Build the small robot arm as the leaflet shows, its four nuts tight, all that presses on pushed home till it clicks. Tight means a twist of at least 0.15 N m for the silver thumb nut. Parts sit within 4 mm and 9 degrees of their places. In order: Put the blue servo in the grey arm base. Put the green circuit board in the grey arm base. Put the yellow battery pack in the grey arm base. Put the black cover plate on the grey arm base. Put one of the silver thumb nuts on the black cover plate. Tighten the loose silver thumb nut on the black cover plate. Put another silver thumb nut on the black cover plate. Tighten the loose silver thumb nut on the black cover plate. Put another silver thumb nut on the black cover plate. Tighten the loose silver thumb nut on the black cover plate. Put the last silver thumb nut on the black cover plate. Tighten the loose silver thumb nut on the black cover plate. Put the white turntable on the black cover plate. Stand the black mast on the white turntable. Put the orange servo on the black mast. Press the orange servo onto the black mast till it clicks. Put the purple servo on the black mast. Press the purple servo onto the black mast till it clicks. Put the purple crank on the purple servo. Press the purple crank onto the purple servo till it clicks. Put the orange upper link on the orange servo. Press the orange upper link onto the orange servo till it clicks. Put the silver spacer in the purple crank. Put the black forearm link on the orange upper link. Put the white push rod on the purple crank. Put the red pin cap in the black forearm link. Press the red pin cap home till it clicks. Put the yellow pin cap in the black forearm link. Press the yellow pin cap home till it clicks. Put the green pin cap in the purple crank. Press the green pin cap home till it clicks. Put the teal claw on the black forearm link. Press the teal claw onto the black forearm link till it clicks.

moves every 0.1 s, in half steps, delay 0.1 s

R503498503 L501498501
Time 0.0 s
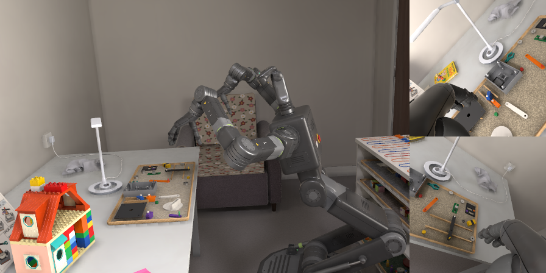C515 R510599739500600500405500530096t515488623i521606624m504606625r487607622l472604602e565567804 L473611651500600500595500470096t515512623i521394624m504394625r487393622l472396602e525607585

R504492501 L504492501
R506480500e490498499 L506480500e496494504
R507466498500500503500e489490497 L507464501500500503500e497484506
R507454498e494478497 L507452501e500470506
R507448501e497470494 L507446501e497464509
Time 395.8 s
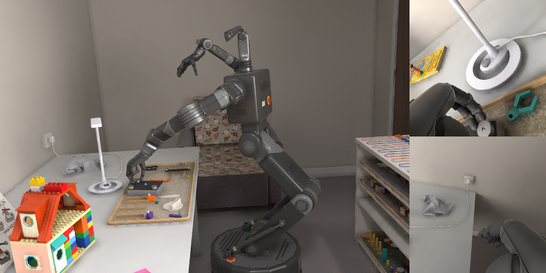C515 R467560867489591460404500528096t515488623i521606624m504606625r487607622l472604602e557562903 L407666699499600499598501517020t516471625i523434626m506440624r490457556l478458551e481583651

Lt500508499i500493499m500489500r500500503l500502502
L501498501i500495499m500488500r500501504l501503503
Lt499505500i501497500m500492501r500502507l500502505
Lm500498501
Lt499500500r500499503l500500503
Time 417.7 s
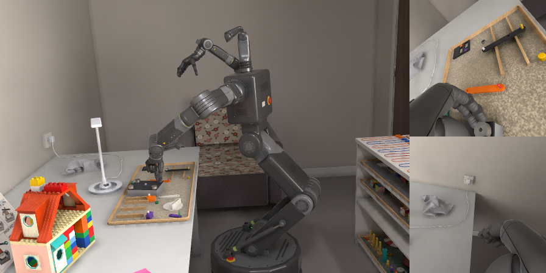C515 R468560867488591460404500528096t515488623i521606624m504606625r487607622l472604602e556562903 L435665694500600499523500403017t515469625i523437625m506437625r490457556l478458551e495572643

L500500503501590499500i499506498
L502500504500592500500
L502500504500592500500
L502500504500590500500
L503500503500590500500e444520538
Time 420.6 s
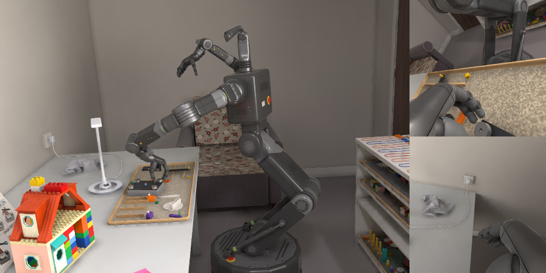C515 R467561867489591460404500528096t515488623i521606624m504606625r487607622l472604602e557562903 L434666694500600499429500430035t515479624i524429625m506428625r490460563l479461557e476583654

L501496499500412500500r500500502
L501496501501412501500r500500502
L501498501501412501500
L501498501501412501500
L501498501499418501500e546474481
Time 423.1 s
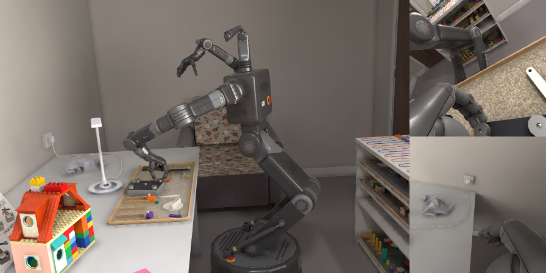C515 R467561867489591460404500528096t515488623i521606624m504606625r487607622l472604602e557562903 L434666694500600501401500485017t517470624i524438625m507438625r490460560l479461554e469585660

L502498504499554499500
L502498504499522499500t497487496r500499498l500499498
hold
L503498503
Lm499507497r499499499l500499499
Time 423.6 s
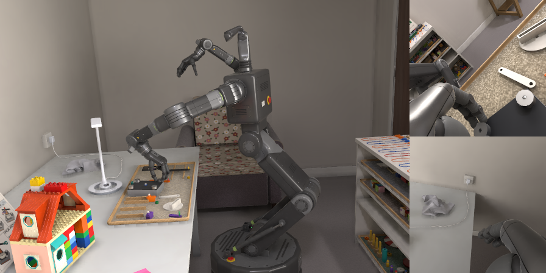C515 R467561867489591460404500528096t515488623i521606624m504606625r487607622l472604602e557562903 L434666694501600500403501525017t517470624i524438625m507437626r490458557l478459551e465585664

Lt498493498i500502499m500503498r500499500
L503498503500498503500t501500500i500499500m501500500r500500501l500500501
Lt500501500m500499500r500501501l500501501
Lt500501500i500498500m500499500
L501498501500480500500t499502500i500498500m500498500
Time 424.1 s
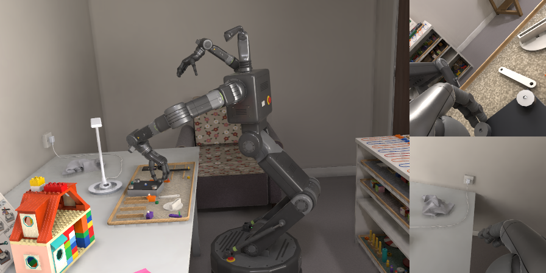C515 R467561867489591460404500528096t515488623i521606624m504606625r487607622l472604602e557562903 L434666694500600500403500524020t518472625i524437625m507436626r490459557l478459552e466585663

L501498501500446500500t499502500i500497500m500497500
L500498500500420500500t498507500i500493500m500492500r500500502l500500501
L500498500500412500500t498505500m500494500r500500504l501503503
L501498499501412501500r500501503l501502505
L503498500501410501500r500501506l500500504
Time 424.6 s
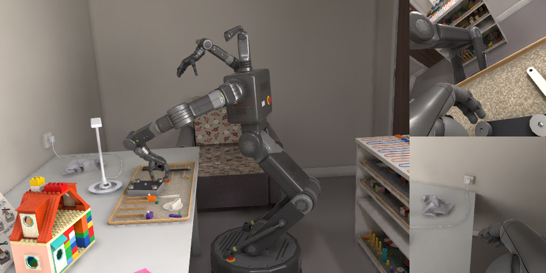C515 R467561867489591460404500528096t515488623i521606624m504606625r487607622l472604602e557562903 L434666695500600500405500470034t516478625i524429625m507429625r490459560l478461554e469585660

L503498500500412500500l500500503
L501498501500410500500r500500504
L500496500500410500500l501500502
L500496500501412501500
L503498500500412503500
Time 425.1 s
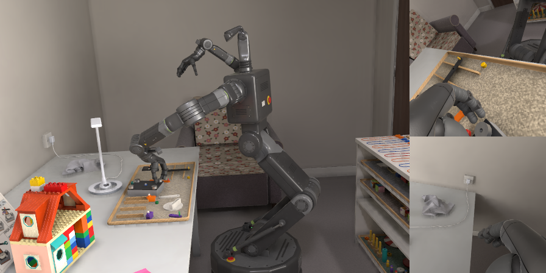C515 R467561867489591460404500528096t515488623i521606624m504606625r487607622l472604602e557562903 L434666694501600499448500415035t516478625i524429625m507429625r490460565l478461558e480581651

L503498500499412501500l500500501
L503498500500412500500
L501498501501412501500e553472476
L501498501501430501500
L500496503501466501500
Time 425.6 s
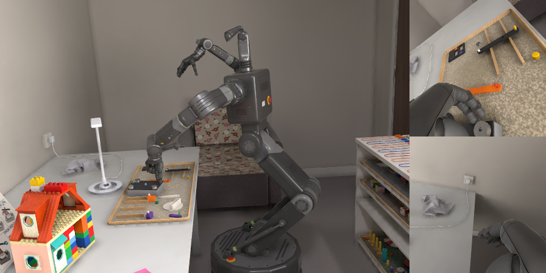C515 R467561867489591460404500528096t515488623i521606624m504606625r487607622l472604602e557562903 L434666694501600499530499405035t516478625i524429625m507429625r490460566l479461560e493573644

L501498501t499494500i500504501m499506500
hold
Lt500494500i500505500m500506500
Lt500495500i500507500m500506500
L501498501500520500500t500495500i500507500m500505500
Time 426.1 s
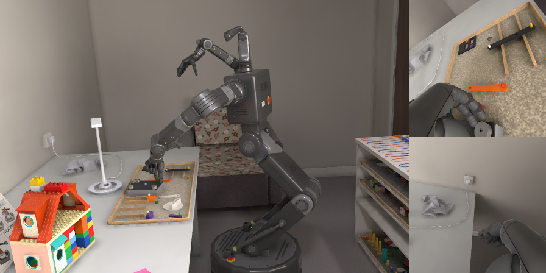C515 R467560867489591460404500528096t515488623i521606624m504606625r487607622l472604602e556562903 L434665694501600500538500408024t515473625i524433626m506434626r490460566l479461560e496572643

L501498501500554500500t500500499i500506500m500501500
L500500503500578500500t500496499i499502499m500503499
L499500501500588500500t501491497i499503498m500505497r500500499l500500499
L499498501500588500500t501486497i499504498m500507497r500500497l501500497
L499498501500590500500t500486496i499506498
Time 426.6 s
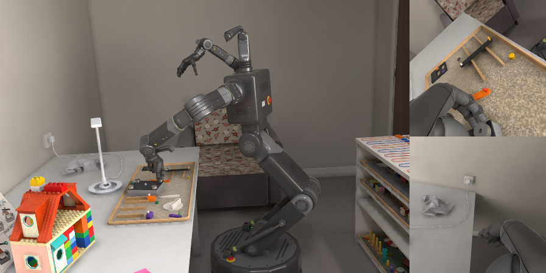C515 R467560867489591460404500528096t515488623i521606624m504606625r487607622l472604602e557562903 L435666694500600500484500401018t516471624i524438625m506437625r490460565l478461559e489576646

L500498503500588500500r500500497l501499497
L500498503499588501500r500500497
L500498503499588501500r500500497l500500498
L500498503499588499500r500500497l500500498e450514538
L500498503499588499500
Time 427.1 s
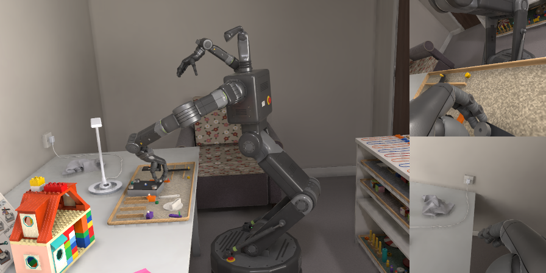C515 R467561867489591460404500528096t515488623i521606624m504606625r487607622l472604602e556562903 L434666694499600500419500441017t516470624i524438625m506438625r490460560l479460555e476583654

L500496503497590500500t499487496r500499497l500499498
L503498503499590501500
L501498501499590501500
L501496501500570500500r499499499l500499498
L500498503500536500500
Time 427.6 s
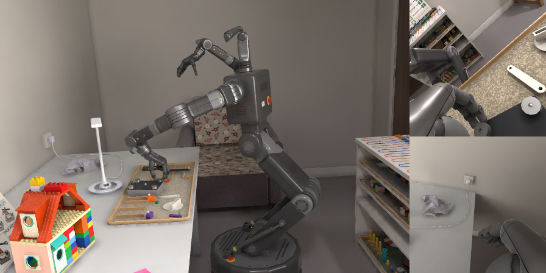C515 R467561867489591460404500528096t515488623i521606624m504606625r487607622l472604602e556562903 L434666694499600500400499508017t516470624i524438625m506438625r491459557l479459552e467586662

L501498501
Lt498487496r500498499
hold
Lt499490498i499504499m500505498r500499500
Lt500497499i500501499m500502499r500501500
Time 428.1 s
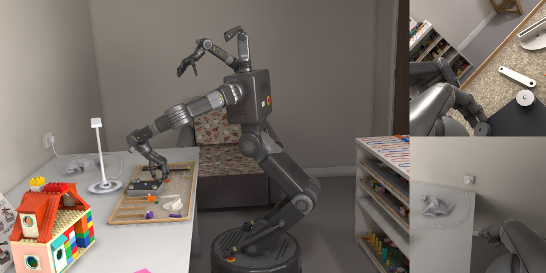C515 R467561867489591460404500528096t515488623i521606624m504606625r487607622l472604602e556562903 L434666694500600500403500524017t515470624i524438625m506437625r490457556l478458551e466586663

L503496503497498500500t501500500i500499500m500499500
Lt500501500i500499500m500499500r500501500
L501498501500494500500t500501500i500498500m500498500
L500498500500466500500t500502500i500497500m500497500
L501498499500432500500t500506500i500493500m500493500r500501502l500501501
L501498499500414500500t499506500r500501504l500501503e519490480
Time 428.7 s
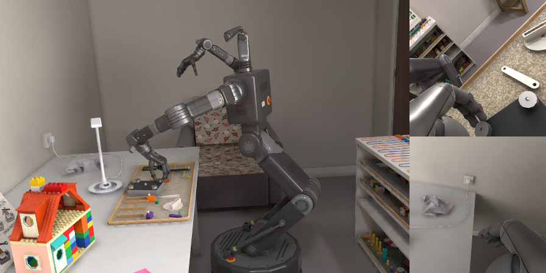C515 R467561867489591460404500528096t515488623i521606624m504606625r487607622l472604602e556562903 L434665695500600500401500515023t516473624i524435625m506435626r490458556l478458551e466586663

L501498499500412500500t499504500m500496500l501503504
L500498500500412500500r500501506l501501505
L501498499501412501500
L501496499501412501500r500500504l500500502
L500496500501410501500r500500502l500500502
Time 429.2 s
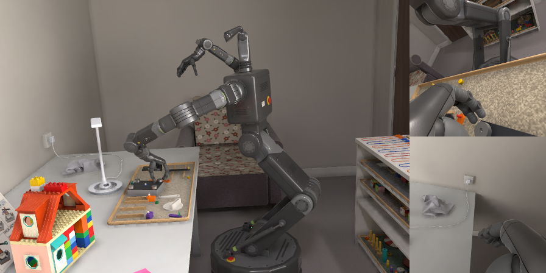C515 R467561867489591460404500528096t515488623i521606624m504606625r487607622l472604602e556562903 L434666694501600499419500442034t515478624i524429625m506429626r490460563l479460556e474584656

L501498501500412500500r500500502
L503498500500412500500l500500502
L503498500500412500500
L501496501500412503500
L501498501500412503500
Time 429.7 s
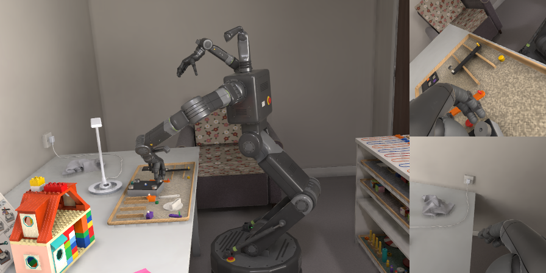C515 R467560867489591460404500528096t515488623i521606624m504606625r487607622l472604602e556562903 L434666694501600499484500401034t515478625i524429625m506429626r490460566l478461559e487577647

L501498501501418501500
L501498501501448501500
Lt500497500i500503500m500503500
Lt500494500i500505500m500506500
hold
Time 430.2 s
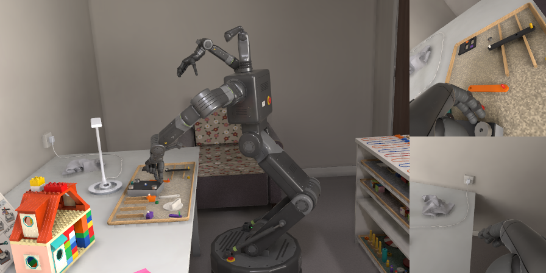C515 R468560867489591460404500528096t515488623i521606624m504606625r487607622l472604602e556562903 L434665694501600500538500408034t515478625i524429625m506429626r490460566l478461559e496571643

Lt500495500i500505500m500506500
L501498501499506499500t500495500i500505500m500506500
L501498501499536499500t500495500i500505500m500506500
L500498500500568500500t500500499i500505500m500501499
L500500500500586500500t500496499i499502499m500504498
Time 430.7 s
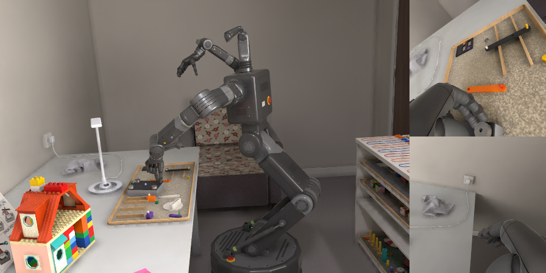C515 R468560867489591460404500528096t515488623i521606624m504606625r487607622l472604602e556562903 L435665694501600500535500406019t515471625i524437626m506437626r490460566l478461559e494572644

L500500500500588500500t500491497i499503498m500506497r500499498l501500499
L500498500500588500500t500487497i499505498m500507498r500500497l501500497
L501498501500588500500t500490498i499505499m500506498r500500497
L501498501500588500500t500491498r500500497l501500497e440524537
L501498501499588499500r500500497
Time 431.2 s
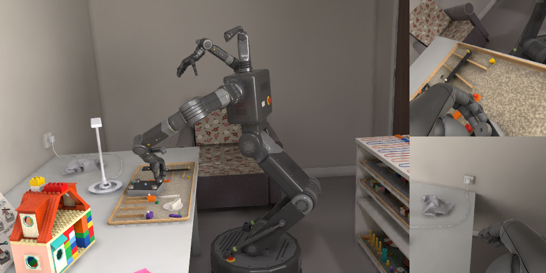C515 R467561867489591460404500528096t515488623i521606624m504606625r487607622l472604602e556562903 L434666694500600500454500411017t516470624i524437625m507438626r490460563l479461557e482580650

L501498501497590500500t500489497r500500497l500500498
L501498501497590500500t500490497r500500497l500500498
L501498501500588500500l500500498
L503498500500586500500t500491498r500499497l500499498
L503498500500588500500l500499498e470502526
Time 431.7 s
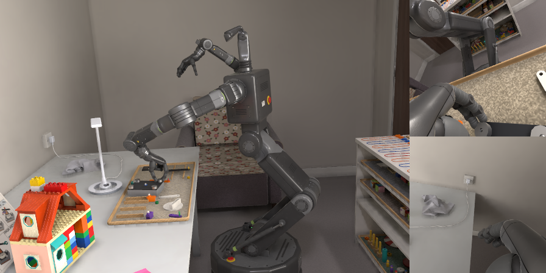C515 R467561867489591460404500528096t515488623i521606624m504606625r487607622l472604602e557562903 L434666694500600500405500470017t516470624i524438626m507438626r491460559l479460553e470585659

L500498500499582499500
L500498500499552499500i499504499m500505498r499499499l500499499
L500498500499520501500
hold
Lr500498499
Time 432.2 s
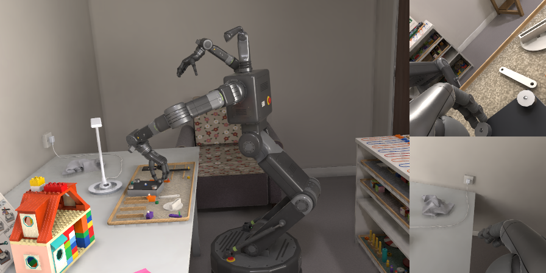C515 R467561867489591460404500528096t515488623i521606624m504606625r487607622l472604602e556562903 L434665694500600499403500524018t516470625i524438626m507438626r490459557l478459551e466585663

hold
Lt500495499i500502499m500503499r500499500
L500498500501500499500t500501500i500501500m500501500r500501500
L501498499501498499500i500499500m500499500
L501500499t500502500i500498500m500498500r500501500
L501500499500480500500t500502500i500498500m500498500
